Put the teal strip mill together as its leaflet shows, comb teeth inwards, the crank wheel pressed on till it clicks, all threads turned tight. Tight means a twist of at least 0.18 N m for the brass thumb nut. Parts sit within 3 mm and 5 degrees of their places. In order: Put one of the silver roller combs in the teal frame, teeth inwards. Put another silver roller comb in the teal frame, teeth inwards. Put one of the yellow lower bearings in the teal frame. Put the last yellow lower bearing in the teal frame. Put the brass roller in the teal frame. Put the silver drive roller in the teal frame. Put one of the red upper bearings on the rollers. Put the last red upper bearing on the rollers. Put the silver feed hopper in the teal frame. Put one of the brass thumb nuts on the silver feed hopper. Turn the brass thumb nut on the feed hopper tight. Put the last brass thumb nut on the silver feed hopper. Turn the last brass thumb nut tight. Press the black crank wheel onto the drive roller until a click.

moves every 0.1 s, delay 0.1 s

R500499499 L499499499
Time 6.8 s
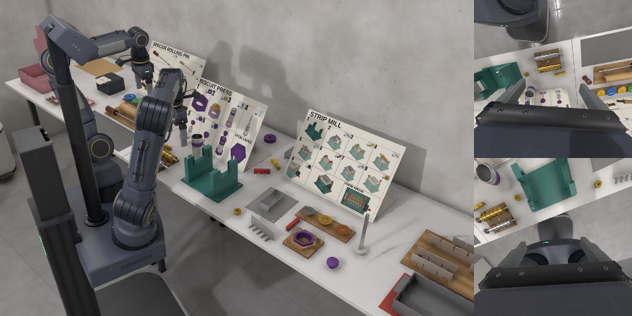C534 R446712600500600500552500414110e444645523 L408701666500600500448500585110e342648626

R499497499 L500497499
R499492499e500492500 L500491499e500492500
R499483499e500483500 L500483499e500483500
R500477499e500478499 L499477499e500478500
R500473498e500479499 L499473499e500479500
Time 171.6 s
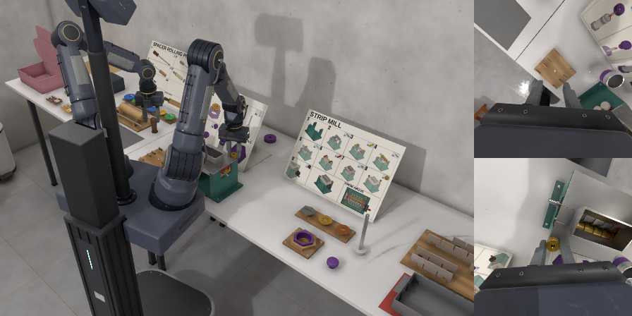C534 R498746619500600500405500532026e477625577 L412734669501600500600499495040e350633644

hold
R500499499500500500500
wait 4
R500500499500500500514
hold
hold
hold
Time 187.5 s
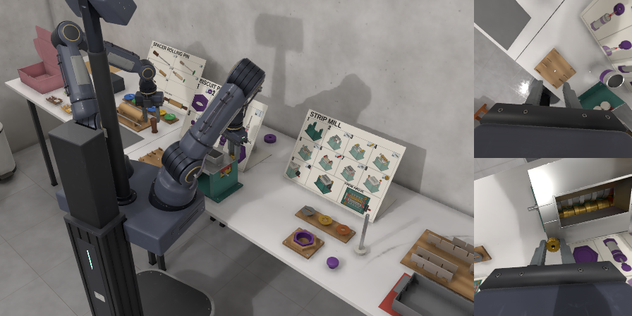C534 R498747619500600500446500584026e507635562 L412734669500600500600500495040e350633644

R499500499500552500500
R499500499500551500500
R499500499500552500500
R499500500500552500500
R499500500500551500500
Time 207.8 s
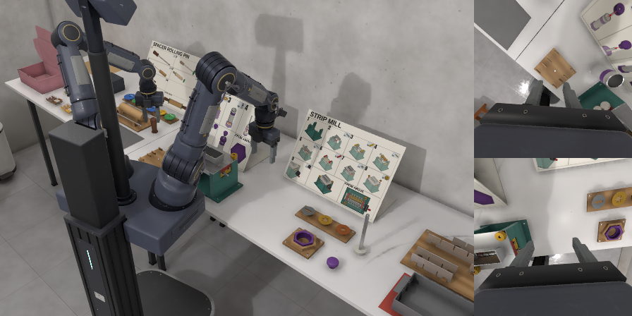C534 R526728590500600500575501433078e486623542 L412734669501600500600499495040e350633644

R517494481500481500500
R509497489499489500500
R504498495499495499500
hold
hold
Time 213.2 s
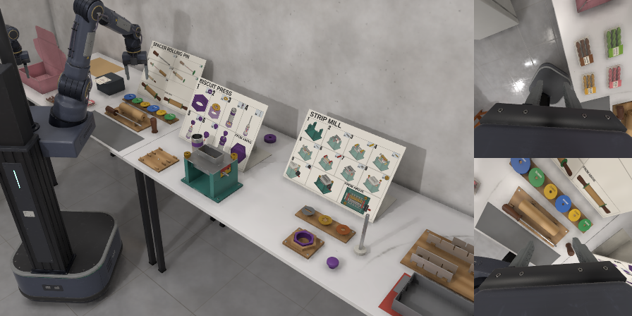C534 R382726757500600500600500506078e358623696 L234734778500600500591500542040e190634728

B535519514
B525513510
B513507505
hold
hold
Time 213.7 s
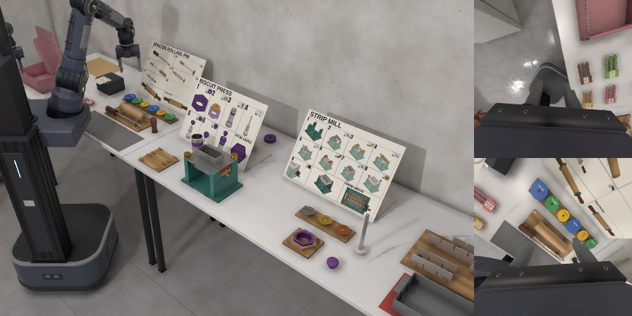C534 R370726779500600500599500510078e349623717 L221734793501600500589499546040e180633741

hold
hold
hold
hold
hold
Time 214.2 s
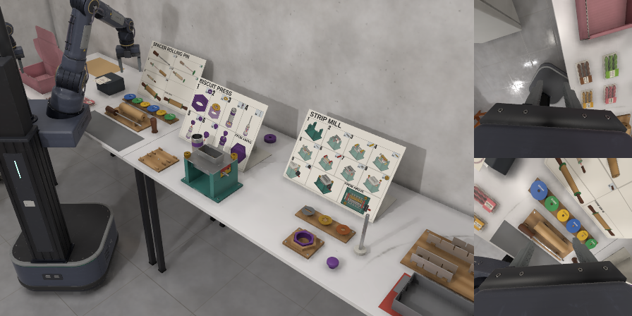C534 R370726779500600500599500510078e349623717 L221734793501600500589500546040e180634741

R506499499499499500500
R514499498498497500500
R527498497497494499500
R538497497496491499500
R547496497495489499500
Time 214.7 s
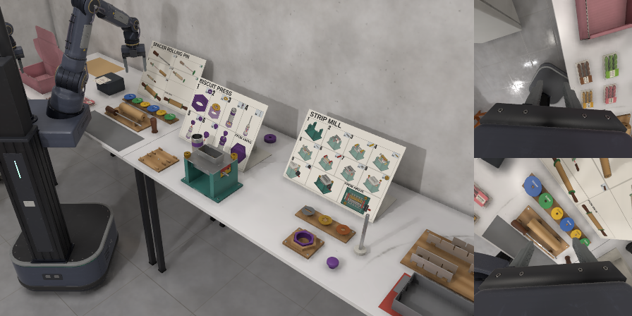C534 R379725778501600496599500517078e349624720 L221734793501600500589499546040e180633741

R553496496494487498500
R557496495493487497500
R557496495493487497500
R556495496494487497500
R557495496494486496500
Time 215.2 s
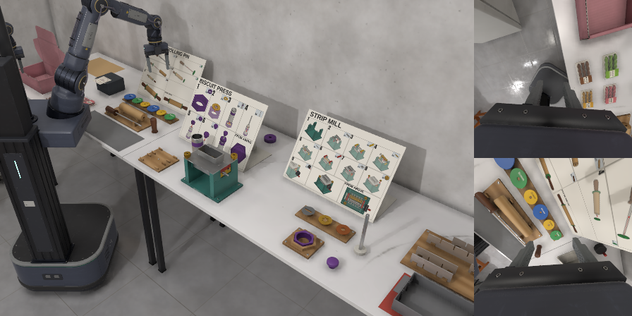C534 R409723776506599485592500540078e354629735 L221734793501600500589499546040e180633741

R556496493494486496500
R555495489495487496500
R553495484495487495500
R553495480495487494500
R552495477495487494500
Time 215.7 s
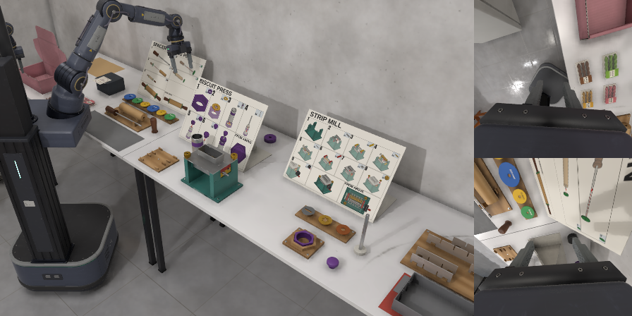C534 R440721770517596477578500562078e365639745 L221734793501600500589499546040e180633741

R552494475495487495500
R552495475496487495500
R551495475496487494500
R551495475496486493500
R549496477497487493500
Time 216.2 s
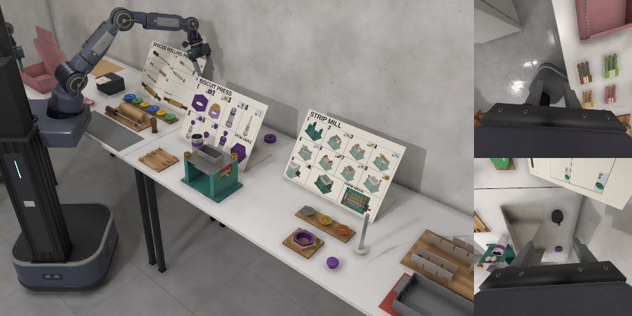C534 R469719756532591475561501580078e377649744 L221734793500600500589500546040e180633741

R541503481498489494500
R532512485498492496500
R519523491499495497500
R509532495500497498500
R503538498
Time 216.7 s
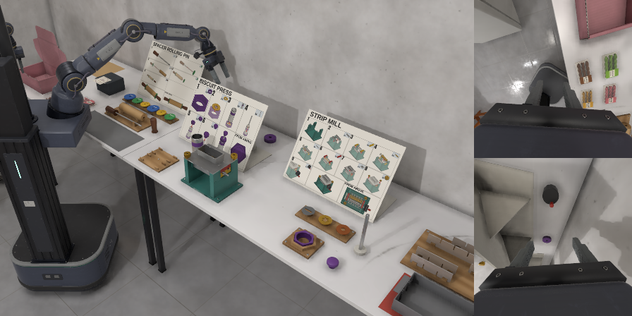C534 R487726748542588477547500588078e387660741 L221734793500600500589500546040e180633741

R500541499
R498542500
R499542499
R499540499e506521509
R499536499
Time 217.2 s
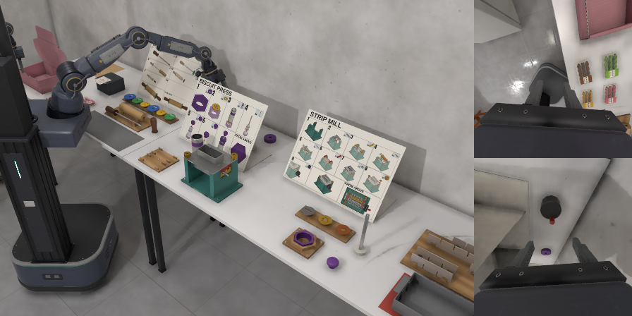C534 R487750748543588477547500588078e391669743 L221734793500600500589500546040e180633741

R499529500
R499523499
R499514499
R499507499
hold
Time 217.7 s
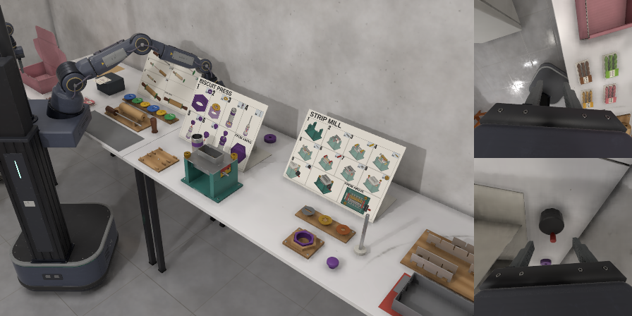C534 R487763748543587477547500588078e393678745 L221734793500600500589500546040e180634741

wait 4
R499498500
hold
hold
hold
R498502499
R498506499
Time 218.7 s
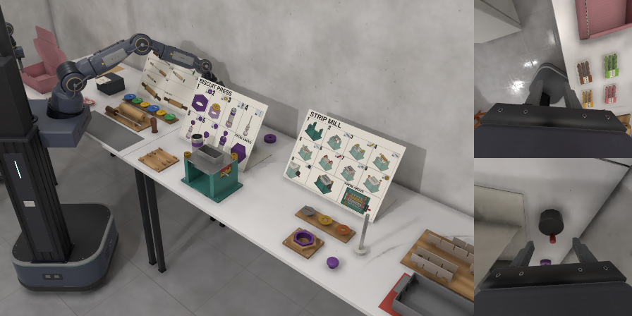C534 R487764748543587478547500588078e393678746 L221734793500600500589500546040e180634741

R497512499
R498517499
R498519499499501500500
R498517499
R498516499
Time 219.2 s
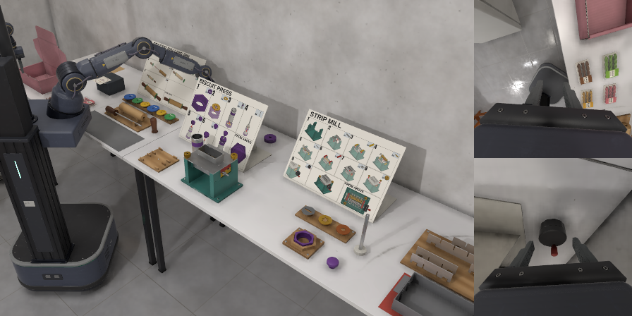C534 R486772748543587476547501588078e394683747 L221734793500600500589500546040e180634741

R499513498
R499510499
R499506500
hold
hold
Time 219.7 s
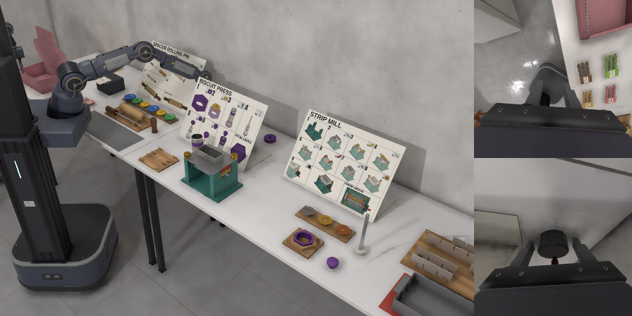C534 R486778748543587476548501588078e395688747 L221734793500600500589500546040e180633741

R500499499500500499460
R500499499500500499460
R499499499500500500460
hold
R499498499501500500460
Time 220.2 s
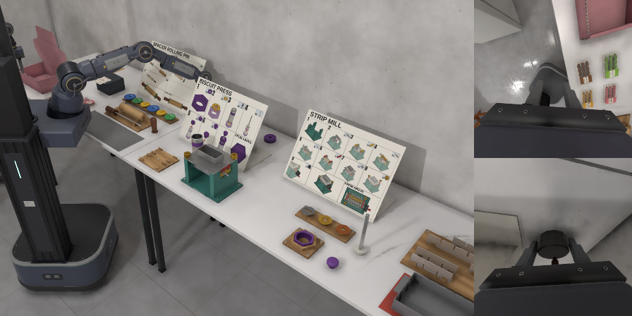C534 R486779748543587476548501588058e395688747 L221734793500600500589500546040e180634741

R499498499501500500490
R499498499500500500490
R499499499500500500490
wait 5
R499495499
R499491499
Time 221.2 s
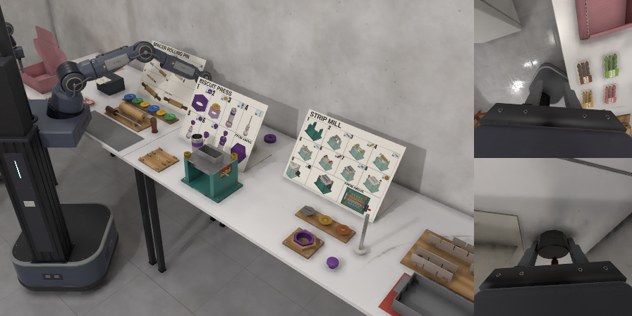C534 R486778748543587477548500588057e395687747 L221734793500600500589500546040e180634741

R500483500
R499476500
R498466499
R499458499
R499453499
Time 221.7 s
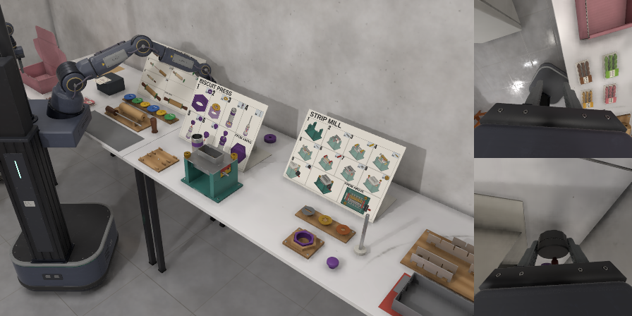C534 R486766748543587477547500588057e393680746 L221734793500600500589500546040e180634741

R499452499
R498451500
R495452502500500501500
R486460505501500503500
R476469509502500505500
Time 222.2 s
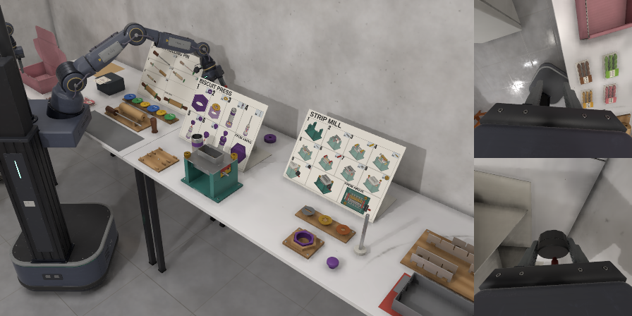C534 R485741749542588477547500588057e389665743 L221734793500600500589500546040e180634741

R465480515503499508500
R455487519504499510500
R450492521505500511500
R447493522505500512500e480478500
R446493523505500512500e481480500
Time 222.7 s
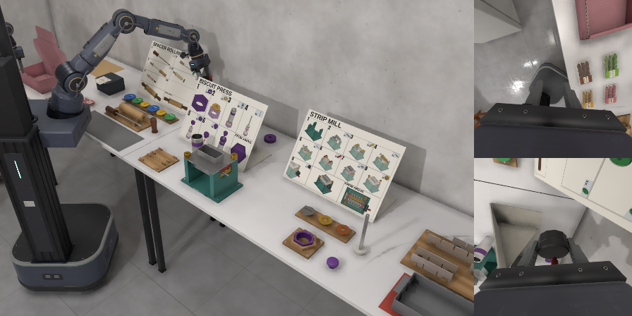C534 R463732759527595484546501589057e379651742 L221734793500600500589500546040e180634741

R446493522505500512500
R446494519504500512500
R445494517504500512500
R444493512505500513500
R443492507505500513500
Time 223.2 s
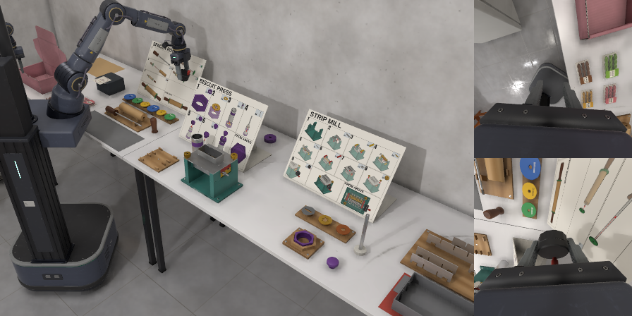C534 R433729770506600493545504589057e369640739 L221734793500600500589500546040e180634741

R443492502505500512500
R442493499505500512500
R442493498504500512500
R442492498504500513500
R444493498504500512500
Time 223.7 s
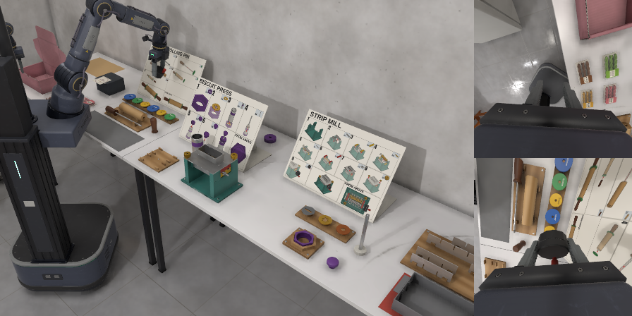C534 R402725771484599502544506590057e360630728 L221734793500600500589500546040e180634741

R447493497504500512500
R456494498504499510500
R469495499503500507500
R481497499501500504500
R492498499500500502500
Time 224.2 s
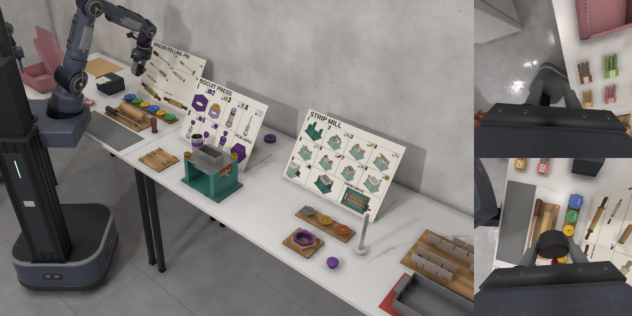C534 R379722771467594508542507590057e354625718 L221734793500600500589500546040e180634741

R497499499
R499499499
hold
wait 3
R500500498
hold
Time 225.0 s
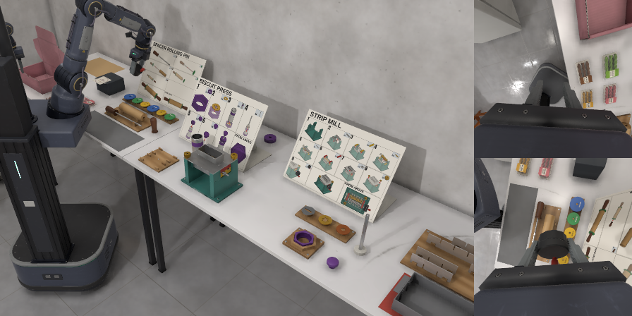C534 R378722771466594508542508590057e353625718 L221734793500600500589500546040e180634741

hold
R500499499
hold
B499500500
B492495497
B480488492
B467481487
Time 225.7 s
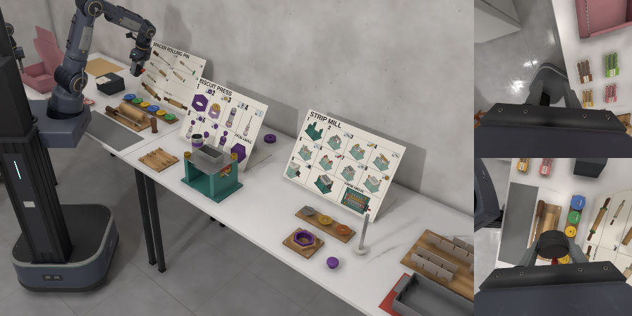C534 R379722768466594508543508590057e354625716 L222735792501600500589499545040e181634740

B458476484
B456474483
B460476484
B468481487
B481489492
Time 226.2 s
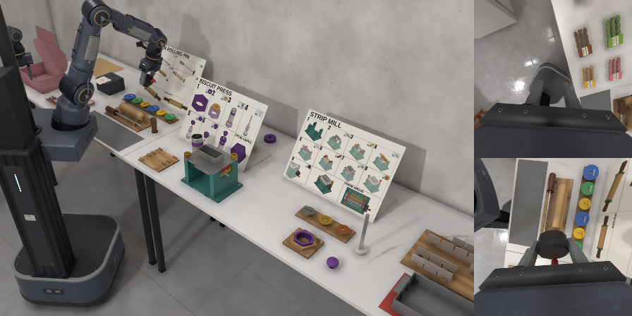C534 R397722738467594510548507587057e367625689 L241734771500600500592500540040e195634723

B492495496
B495494497
B490486495
B483477491
B477470487
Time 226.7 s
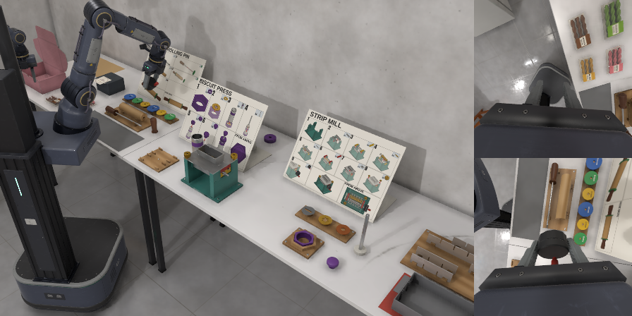C534 R402722731467594510550508586057e372625680 L248735766501600500593499538040e201634718

B472463484
B468458482
B465454481
B463450479
B460447477
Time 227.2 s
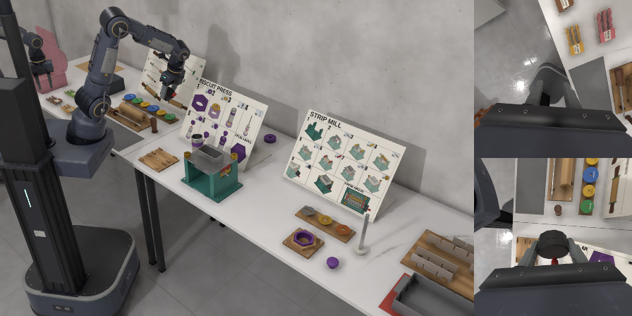C534 R427722702468594513555508583057e392625657 L275734748501600500595499531040e223633705

B459447477
B459447478
B461449478
B464453479
B467456481
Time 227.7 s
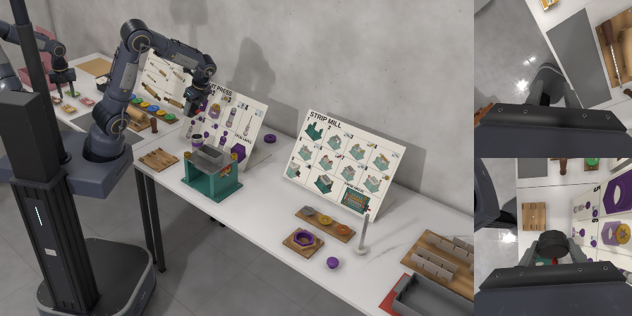C534 R456722665469594516562508578057e417625623 L308734724500600500597500523040e253634685

B471461484
B476468487
B481475490
B488483493
B494491496
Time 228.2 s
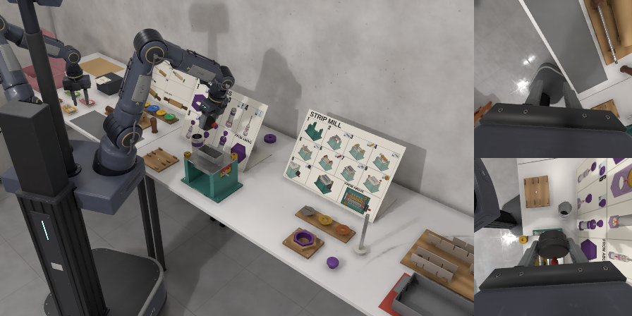C534 R472722640470594518566508574057e432625598 L328734707500600500598500518040e272634670

B497494497
B495484494
B492468488
B489457484
B487452482
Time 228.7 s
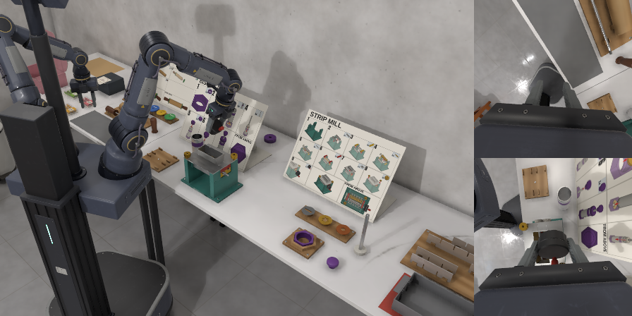C534 R481722631471594518569507572057e439625590 L339735701501600500599499515040e282634666

B487454483
B489460485
B493475490
hold
hold
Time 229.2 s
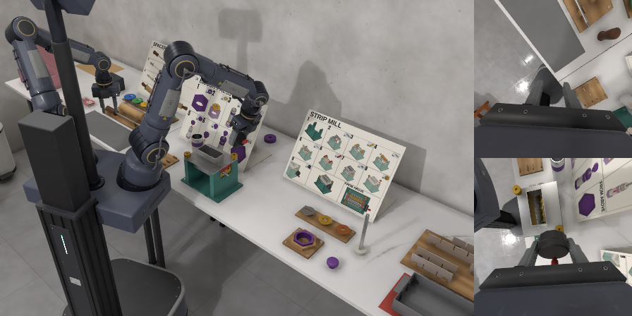C534 R501723611471594520572508569057e458625572 L363734689500600500600500510040e304634657

hold
hold
hold
hold
hold
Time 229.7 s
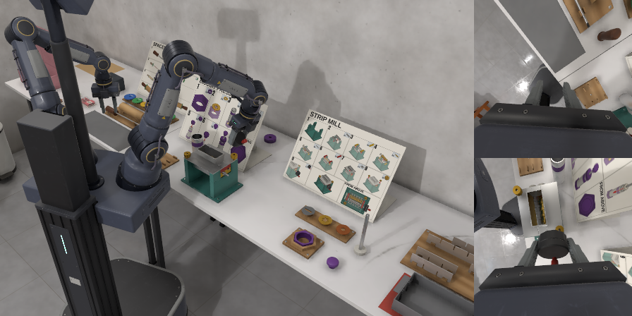C534 R501722612471594520572508569057e458625571 L362734690500600500600500510040e305634657

R499500499
R498504496503500503500
R497510492507500507500
R495519486512500512500
R493528481517500518500
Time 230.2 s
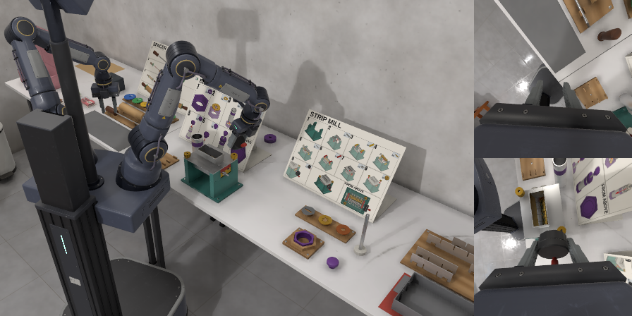C534 R500726610464590527572508569057e460626572 L362734690501600500600499510040e305634656

R493534477521499522500
R494538474522499523500
R494538477519500519500
R495536483514501514500
R496530490508500508500
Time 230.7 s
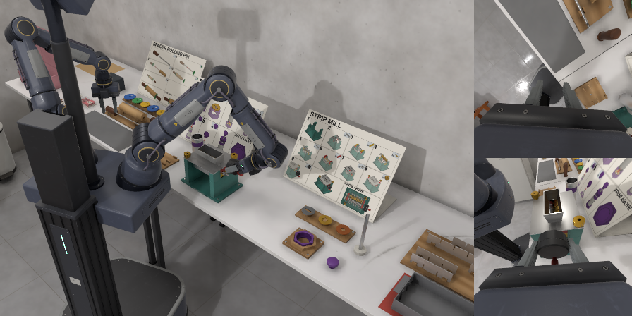C534 R496746598436555554568508573057e488646576 L362734690500600500600500510040e305634656

R497523495503500503500
R498514499501500501500
R498508500
hold
R499500499
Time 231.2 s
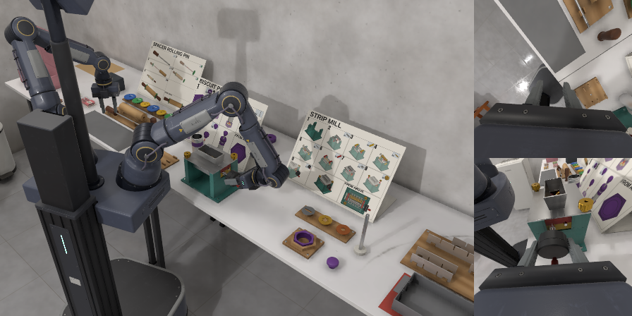C534 R496756596433548557568508573057e497659574 L362734690500600500600500510040e305634656

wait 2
R499499501
R497499502
R495499503
R495499504
R495498504
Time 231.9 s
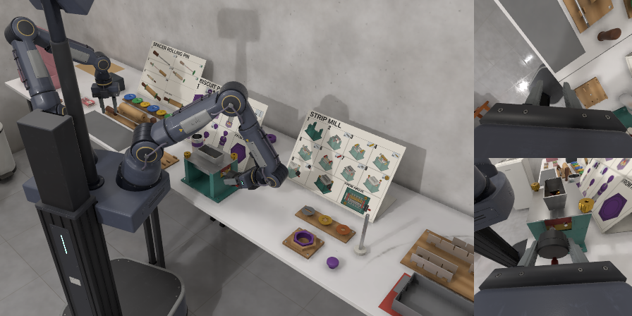C534 R495756597433549557568508573057e497659574 L362734690500600500600500510040e305634656

R495498503
R495499503
R495499503
R494499503
R494499503
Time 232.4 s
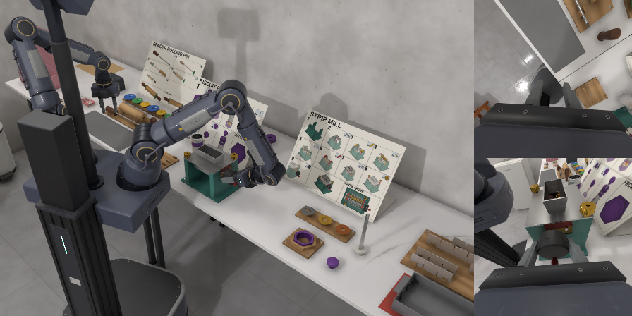C534 R493756599433549557568508573057e496658575 L362734690500600500600500510040e305634656

R495499503
R495499503
R495499503
R496499502
hold
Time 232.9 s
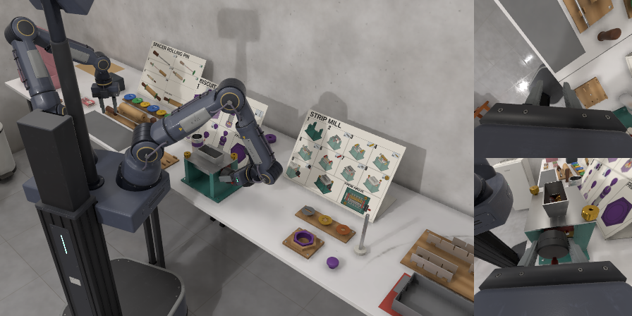C534 R490756601433549557568508573057e496657575 L362734690500600500600500510040e305634656

hold
R498499501
R496499502
R494499504
R494499504
R493499505
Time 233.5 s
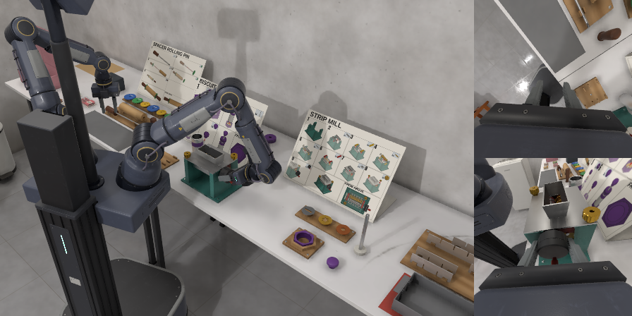C534 R490756602433549556568508573057e495656576 L362734690500600500600500510040e305634657

R491499507
R490499508
R489499510
hold
hold
